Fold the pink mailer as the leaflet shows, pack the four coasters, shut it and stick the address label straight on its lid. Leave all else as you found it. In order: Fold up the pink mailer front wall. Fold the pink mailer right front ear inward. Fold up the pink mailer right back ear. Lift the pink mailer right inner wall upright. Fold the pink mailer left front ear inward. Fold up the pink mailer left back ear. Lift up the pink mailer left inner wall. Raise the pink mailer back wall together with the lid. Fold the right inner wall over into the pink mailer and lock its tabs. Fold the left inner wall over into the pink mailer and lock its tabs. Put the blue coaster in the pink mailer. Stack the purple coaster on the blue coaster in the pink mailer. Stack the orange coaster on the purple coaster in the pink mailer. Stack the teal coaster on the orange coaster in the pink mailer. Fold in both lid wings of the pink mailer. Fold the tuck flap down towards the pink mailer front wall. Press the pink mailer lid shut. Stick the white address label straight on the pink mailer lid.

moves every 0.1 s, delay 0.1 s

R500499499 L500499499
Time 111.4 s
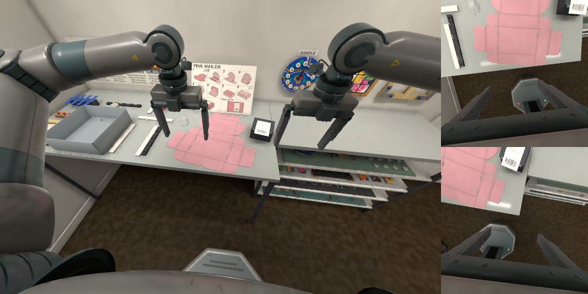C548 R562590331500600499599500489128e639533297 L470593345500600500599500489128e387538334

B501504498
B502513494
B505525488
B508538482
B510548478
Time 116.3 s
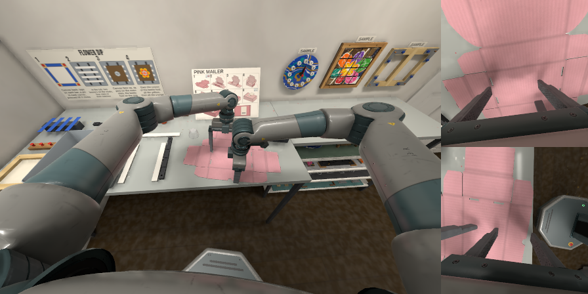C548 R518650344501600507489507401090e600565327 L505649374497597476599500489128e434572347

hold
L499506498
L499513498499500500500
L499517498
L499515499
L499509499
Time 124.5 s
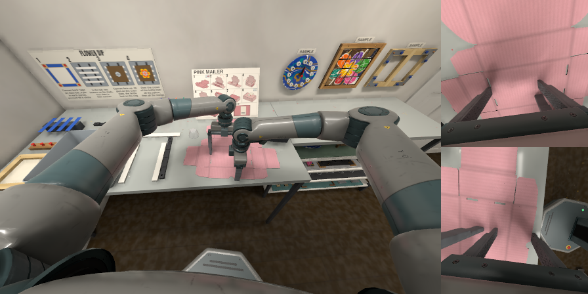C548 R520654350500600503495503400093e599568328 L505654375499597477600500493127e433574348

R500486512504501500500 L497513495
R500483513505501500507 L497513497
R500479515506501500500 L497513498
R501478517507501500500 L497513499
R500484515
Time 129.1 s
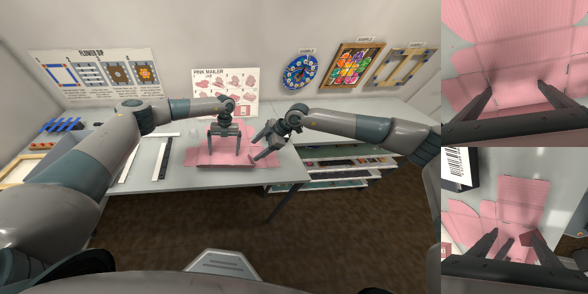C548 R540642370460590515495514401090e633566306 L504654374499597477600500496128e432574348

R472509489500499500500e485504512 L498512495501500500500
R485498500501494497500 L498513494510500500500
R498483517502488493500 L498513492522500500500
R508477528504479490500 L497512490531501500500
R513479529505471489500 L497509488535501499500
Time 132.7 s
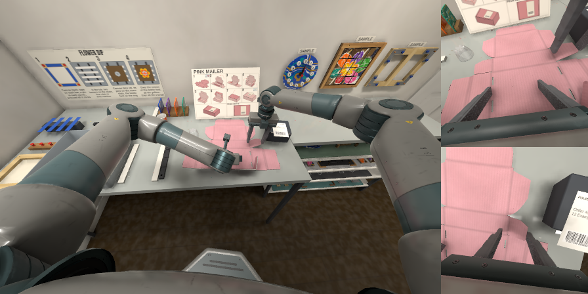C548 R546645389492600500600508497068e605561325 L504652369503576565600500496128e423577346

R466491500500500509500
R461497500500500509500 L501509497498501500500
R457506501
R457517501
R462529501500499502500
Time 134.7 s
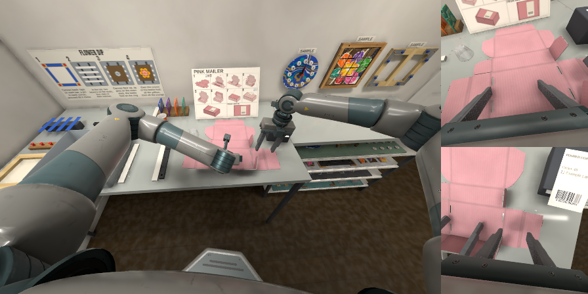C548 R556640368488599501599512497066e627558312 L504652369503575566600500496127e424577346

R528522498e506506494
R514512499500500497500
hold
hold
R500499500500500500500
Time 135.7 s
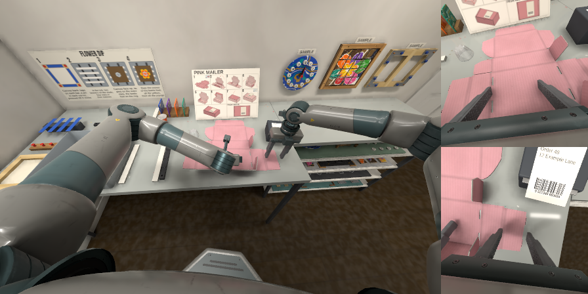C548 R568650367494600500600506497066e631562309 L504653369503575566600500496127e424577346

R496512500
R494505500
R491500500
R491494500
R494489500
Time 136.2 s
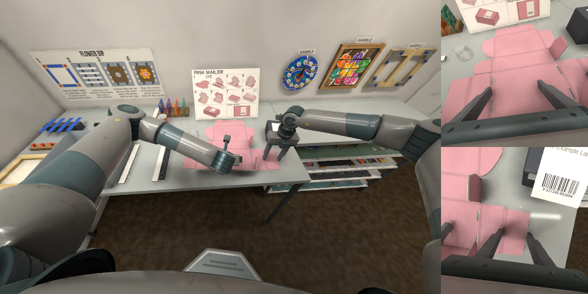C548 R566655367494600500600506498067e629565310 L504653369503575566600500496127e424577346

R499492500
R503500500
R501506500
R498507500
R494500500
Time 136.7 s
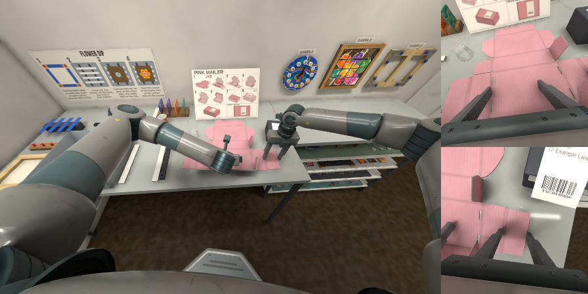C548 R566654367494600500600506498066e629564310 L504653369503575566600500496127e424577346

R493492500
R492484500500499501500
R490480500500499502500
R487476500500499505500
R483474500500500508500
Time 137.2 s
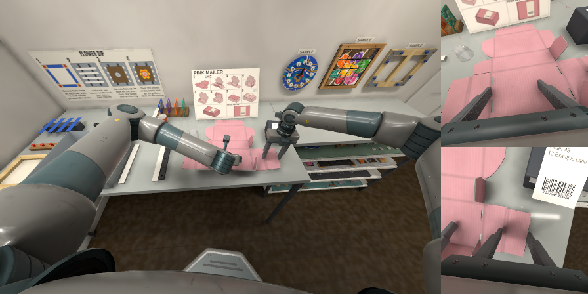C548 R565651367494600500600506498068e628563310 L504653369503575566600500496127e423577346

R480476500500500511500
R479481500500500513500
R485489500500500511500
R492494500
hold
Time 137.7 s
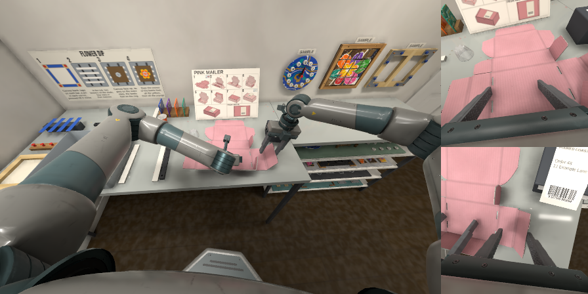C548 R559642367482598500598518498067e631561309 L504653369503575566600500496127e424577346

hold
hold
R490488499500500506500
R480477499500500511500e504496497
R469468499501500513500
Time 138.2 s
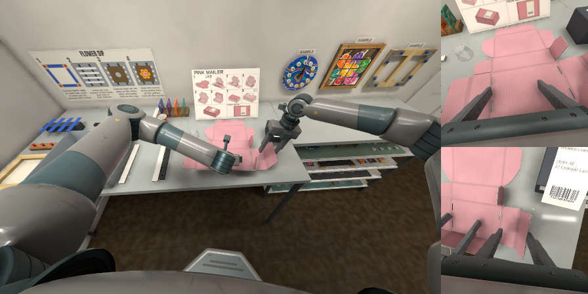C548 R557641367478597500597522498067e632562308 L504653369503575566600500496127e424577346

R460466500501500511500
R453471501500500508500
R448480501500500505500
R447490501500500503500
R450498500
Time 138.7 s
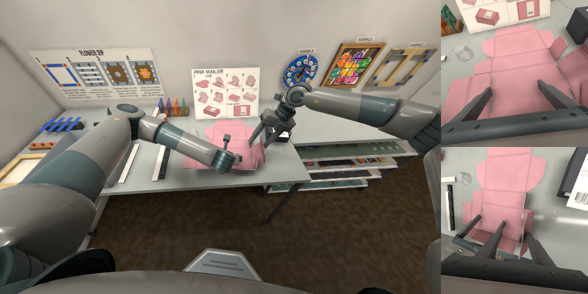C548 R540627368464593501593536498067e628558311 L504652369503575566600500496127e424577346

R456506500
R465510500e476505516
R485500500e488499508
R505486500500500500500e502492499
R520473499500500499500e511484493 Le500504499
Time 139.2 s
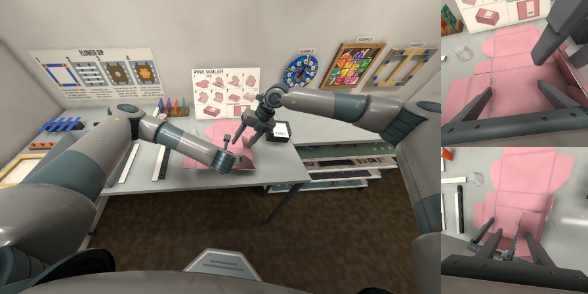C548 R523628368463593501593537498067e618559319 L504652369503576565600500496127e424577346

R525471499501500497500 L500507498
R517480501505500494500 L500501498498499500500
R504492504509500491500 L498492500497498500500
R495501506512501489500 L487480502496498500500
R492506506514502488500 L474468503495499499500
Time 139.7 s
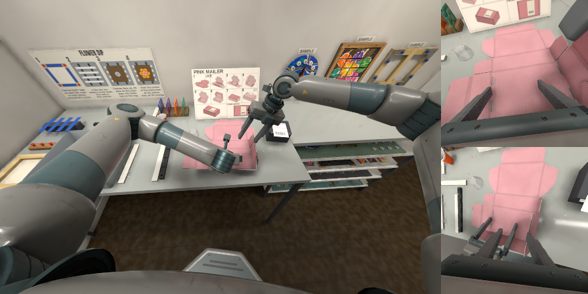C548 R530619368469595505595531500066e621551316 L504652368502576564600500497128e424576346

R492517503516503486500 L463465494492502496500
R492529500517503485500 L458468483488504494500
R493539497517504485500 L457473473485505492500
R494542497517504487500 L460477465482505492500
R496541497515503490500 L464483456478504492500
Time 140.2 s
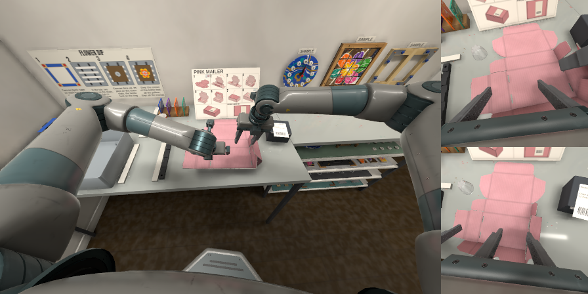C548 R527628370490595529600510501066e612549322 L489639365509584553600494494128e402564342

R498542497513502494500 L469488448474503493500
R500546498510501498500 L473494444472502494500
R501538499509501500500 L478495444472502495500
R500530496506500500500 L486496459480501497500
R500523495 L493498478
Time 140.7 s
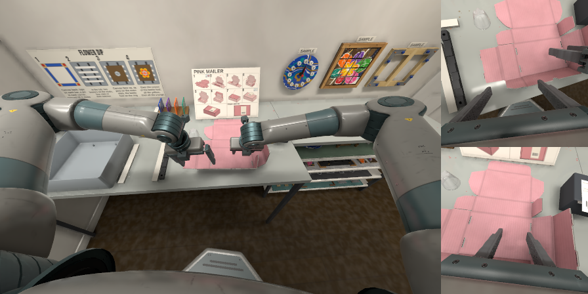C548 R526646369501588547600500498066e606561325 L475634343520596519598481494128e378558329

R500519495 L499500492496500500500
R501517497e497510500
R501512497
hold
hold
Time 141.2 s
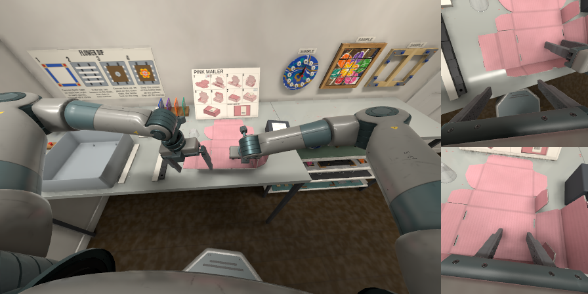C548 R526653368501586550600500498066e605566325 L473633338521597510598479496128e375557328

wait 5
L501500500
hold
hold
hold
L501509500499500500460
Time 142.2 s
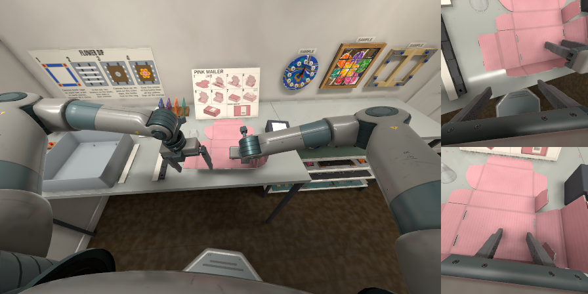C548 R526653368501586551600500498066e605566325 L474634339521597510598479496128e376558328

L502518501497499500460
L503525501496499499460
L503527501496499499460
L503527501497499499460
L503526502497498499460
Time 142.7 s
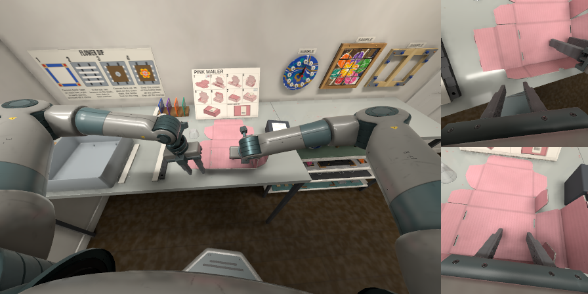C548 R526653368501586551600500498066e605566325 L474643339522597505598478498037e376562328

L503517509497499496463
L502507518497499494500e494503495
L501499523498500492500
L502496526498500492500
L509491528
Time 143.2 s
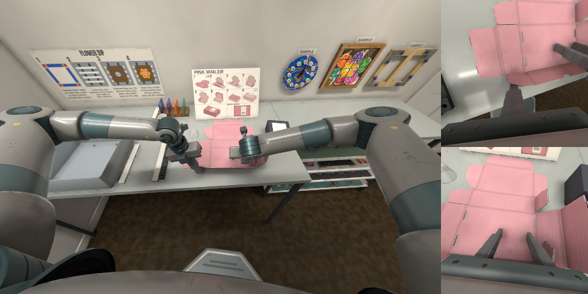C548 R526653369501586551600500498066e605567325 L475648345529596501596471500000e375566327

L518486529499500497500
L529486524
L535489517
L538495510
L537500504e533501520
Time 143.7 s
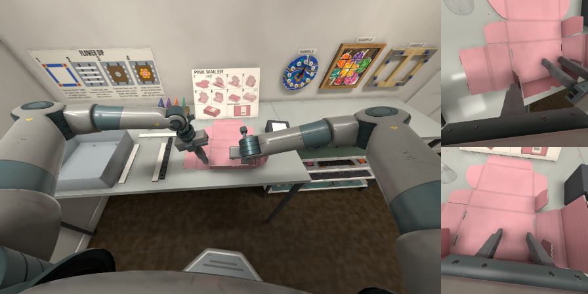C548 R526653368501586551600500498066e605567325 L485644356532595500595468501000e381566331

L534505496
L528508492
L515503504500500502500
L501493522500500504500
L490487537500500506500
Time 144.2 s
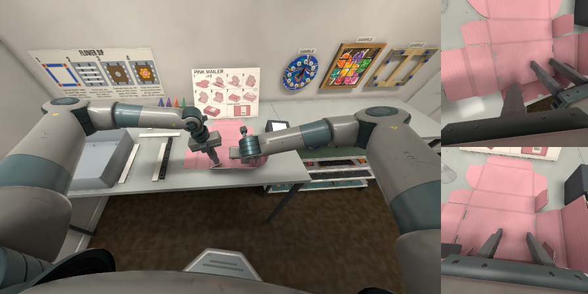C548 R526653368501586551600500498066e605566325 L496645356531595500595469500000e393567338

L483486544500500507500
L477490547500500509500
L472494549500500511500
L471503547500500511500
L471510543501500511500
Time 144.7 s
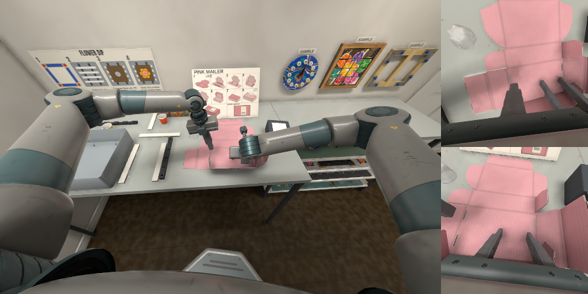C548 R526653368501586551600500498066e605566325 L487641376519598499598481500000e398561341

L472517538501500510500
L476520532501500509500
L484516520
hold
L498502502
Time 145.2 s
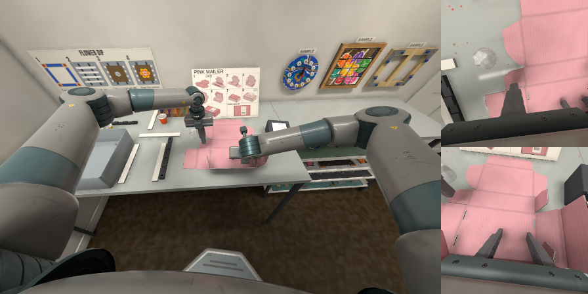C548 R526653368501586551600500498066e605566325 L477648390507600499600493500000e405562343

hold
hold
L500500500500499501540
L500500500500499501540
L500499500500500500540
L500499499500500500536
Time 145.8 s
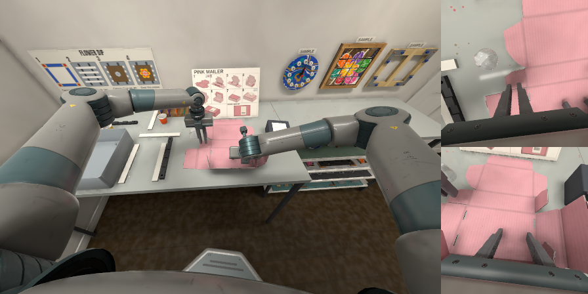C548 R526653368501586551600500498066e605566325 L477648391506600500600494501030e405562343

hold
hold
L501506500e504502501
L502517501501500500500e507508502
L502522501e508511502
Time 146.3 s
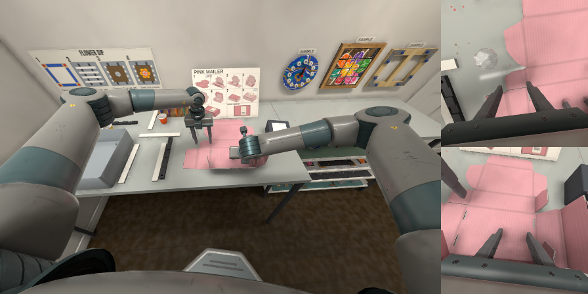C548 R526653368501586551600500498066e605566325 L477649391506600500600494501066e405562343

L503518501
L504509500
L507503500
L508502500
L509499500
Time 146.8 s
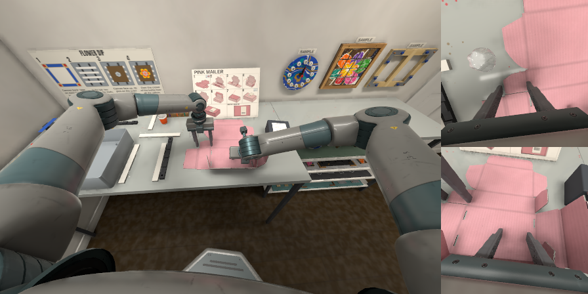C548 R526653368501586551600500498066e605567325 L478655392505600500600495501067e408565344

L507496499
L505493499
L505488499
L507483499500500498500
L511478499500500497500
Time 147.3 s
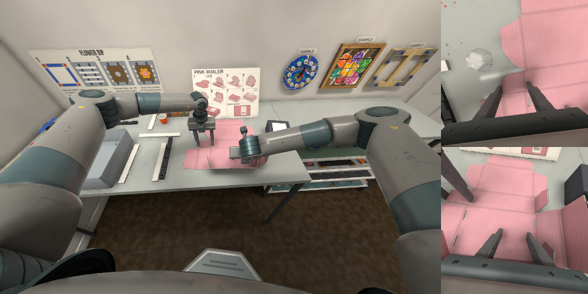C548 R526653368501586551600500498066e605566325 L480653391505600500600495501068e409564344

L515474499500500495500
L520475499500500493500
L525481499500500492500
L531488500500500491500
L537494499500500491500
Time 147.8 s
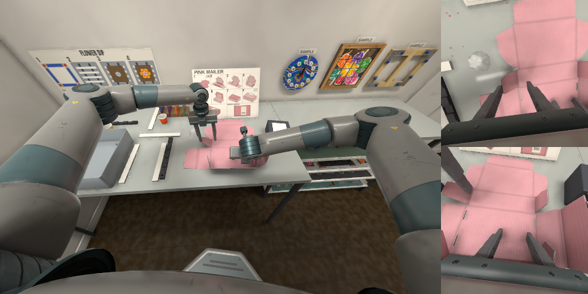C548 R526653368501586551600500498066e605567325 L484643392510600501600490501068e408560345

R500508499 L542501499500501492500
L545512499
L543525500499500496500
L536536500499500499500
L522543500500500502500
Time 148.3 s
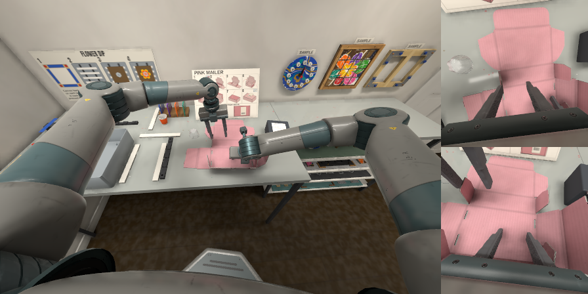C548 R526654369501586551600500498066e604567327 L500638393516599501599484501064e418560349

L515532501501500504500
L507509495
L500483487501500499500
L490464476501500495500e465479496
L478460464
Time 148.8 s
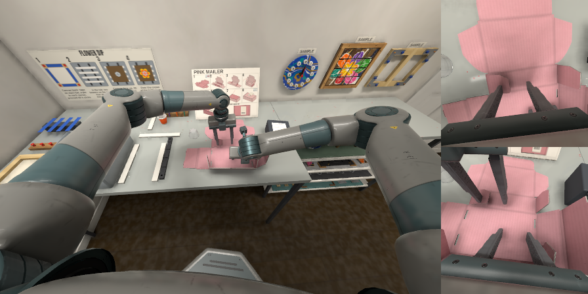C548 R526653368501586550600500498066e604566325 L506649390511599500599489501067e426565348

L465469458500500497500
L454481459
L444492467499500501500
L437502475498500503500
L436511483498500504500
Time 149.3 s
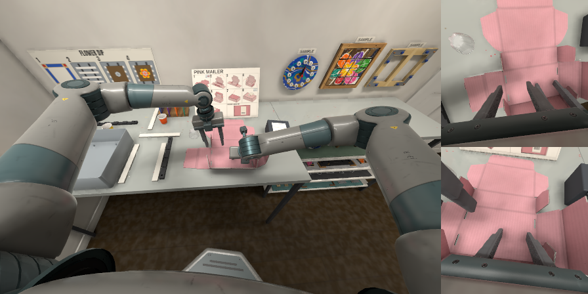C548 R526653368501586550600500498066e605566325 L491637375516599502599484501066e402557343

L439518488499500505500
L445525491499501506500e470507483
L451530494499500507500e477508486
L464527497499500506500e486507491
L479517499
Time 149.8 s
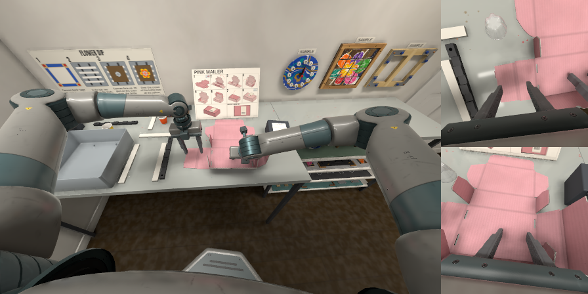C548 R526653368501586550600500498066e605566325 L465645370509600501600491501066e385559334

hold
L499501499
hold
hold
L503509501500501500500
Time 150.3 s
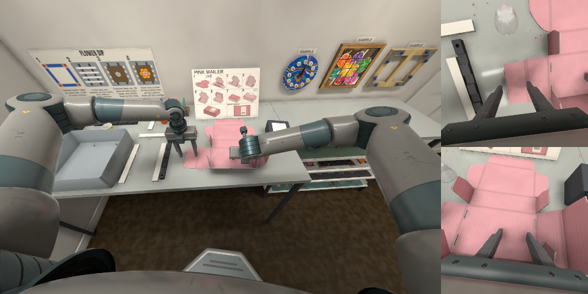C548 R526653368501586550600500498066e605567325 L460649369506600500600494501066e382560333

L504518502
L505519502500501500500
L505512501
L507505500
L509501500
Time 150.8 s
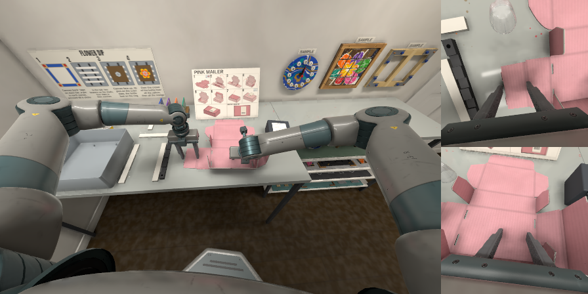C548 R526653368501586550600500498066e605567325 L461655370505600500600495500067e385563334

L510496500
L507491500
L500493500
L496500499
L498506499
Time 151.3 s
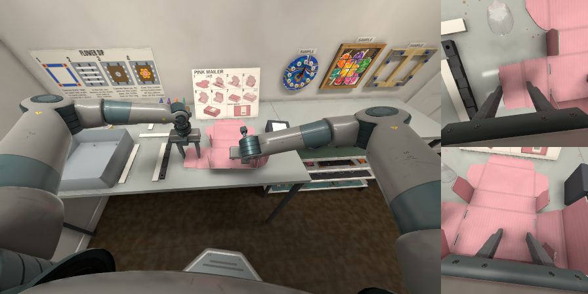C548 R526653368501586550600500498066e605566325 L463653370505600500600495500067e386563335

L502506499
L506499500
L507492500
L508486500
L509480500500501498500
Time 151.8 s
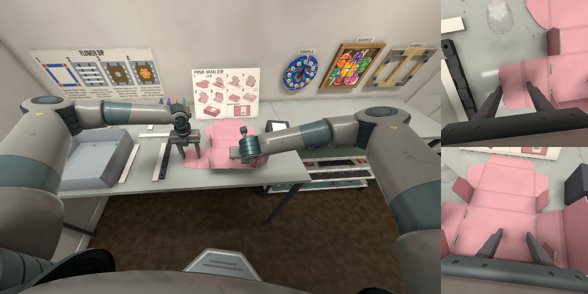C548 R526653368501586550600500498066e605567325 L463654370505600500600495500068e386563334

L513476500500501495500
L517474500501501492500
L520476500501500488500
L520480500500500487500e490497494
L515488500500500489500
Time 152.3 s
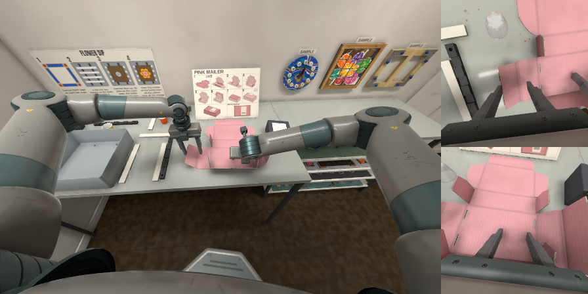C548 R526653368501586550600500498066e605567325 L467644370511599500599489499068e385560334

L509494500
hold
hold
hold
L510488499500500494500
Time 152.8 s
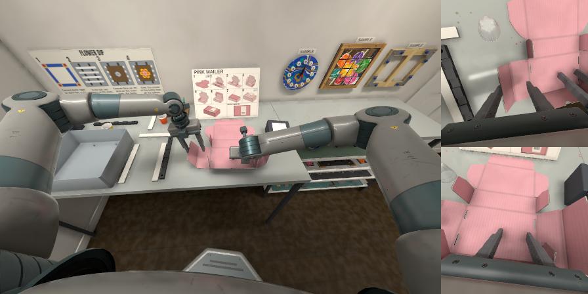C548 R526653368501586550600500498066e605566325 L470641370520598500598480499067e382559332

L521477499500500489500
L532468500500500487500
L541467500500500489500
L548472500500500492500
L552480499500500495500
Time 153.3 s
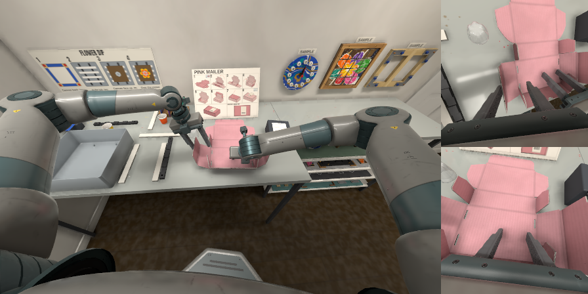C548 R526653368501586550600500498066e605566325 L479632370533595500595467499067e382558332

L553490499e537496521
L550498499500500498500
L545506500
L535509500
L514498500500500500500
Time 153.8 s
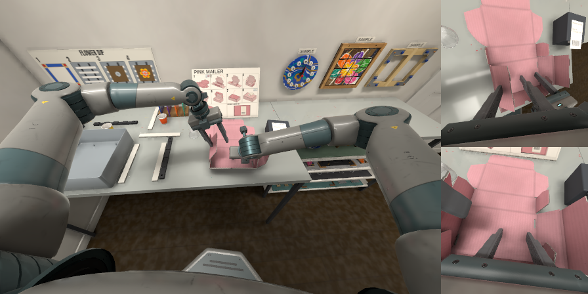C548 R526653368501586550600500498066e605566325 L501628370537593500593463499067e397557341

L492482500500499501500
L476471502498492502500
L470471504495484504500
L473480507491475505500
L478488509489469505500e494487497
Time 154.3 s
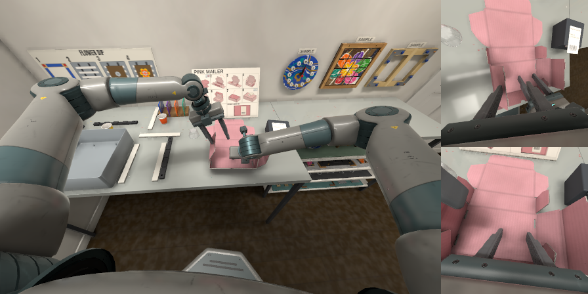C548 R526653368501586550600500498066e605566325 L499621370534594501594466508067e396553340

L483496511488465504500e499488499
L485499512489463504500e501490500
L487503513489463504500
L489506514489463505500
L491513515490463505500
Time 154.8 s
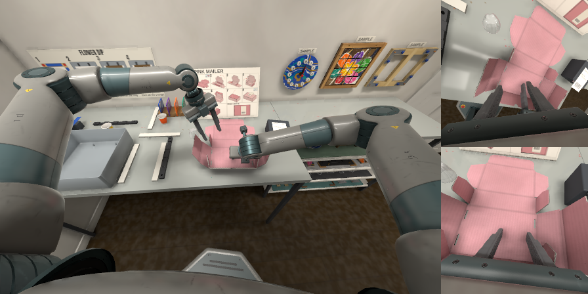C548 R526653368501586550600500498066e605566325 L490618375528596501578477559066e395548340

L493517517490462505500
L494521519491462506500
L494522519491462506500
L495521519491463506500
L495519518492465505500
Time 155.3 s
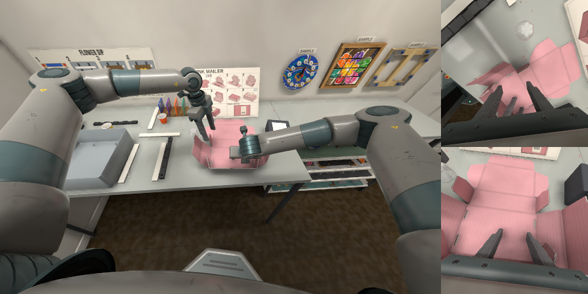C548 R526653368501586550600500498066e605566325 L487626383520598499533494594066e401549342

L497514512494475504500
hold
hold
hold
hold
